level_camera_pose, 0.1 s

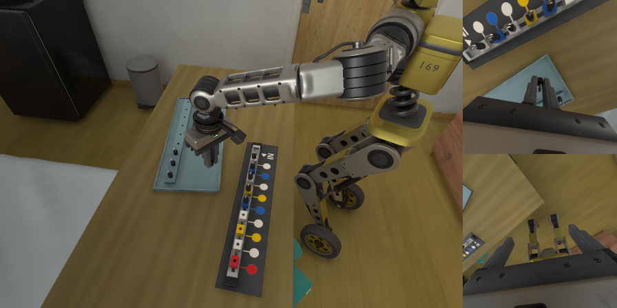R 287 341 1027, 0 100 0, 59 0 81, 110. L -49 548 486, -1 100 0, -75 -1 -66, 12. Base. Camera 641, 1 73 68, 100 -1 0
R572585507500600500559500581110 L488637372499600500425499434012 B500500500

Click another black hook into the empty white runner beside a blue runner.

L492637365500600500415500447000
